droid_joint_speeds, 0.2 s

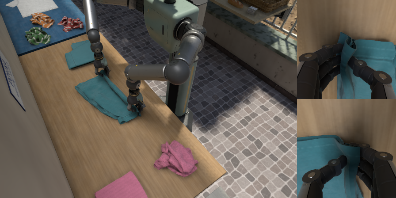R joints 103 36 -124 114 -61 -1 -15, 465 -190 878, 1 0 -100, -100 1 -1, 1, tips 0 -6 142, 23 12 147, 0 12 146, -23 12 147. L joints 104 40 -125 120 -62 -4 -15, 437 204 878, 1 0 -100, 100 -1 1, 6, tips 0 10 144, 23 -14 147, 0 -14 147, -23 -13 148. Torso joints 758. Base. Camera 794 883 1898, -35 -53 -77, -83 56 -1

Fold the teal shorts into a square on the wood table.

[-0.11, -0.05, -0.03, -0.11, 0.04, -0.01, -0.06, 1.00, 0.000, 0.000, 0.000, 0.000, 0.000, 0.000, 0.000, 0.000, 0.000, 0.000, 0.000, 0.000, -0.12, -0.01, -0.03, -0.09, 0.07, -0.03, -0.08, 1.00, 0.000, 0.000, 0.000, 0.000, 0.000, 0.000, 0.000, 0.000, 0.000, 0.000, 0.000, 0.000, 0.001, 0.000, 0.000, 0.00]
